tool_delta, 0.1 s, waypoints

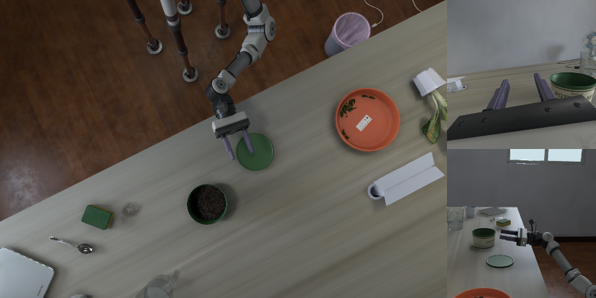R 57 915 73, 36 -12 -93, -93 -12 -34, 52. Camera 1750, 0 100 9, 100 0 0

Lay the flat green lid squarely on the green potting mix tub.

R480468526523473506500
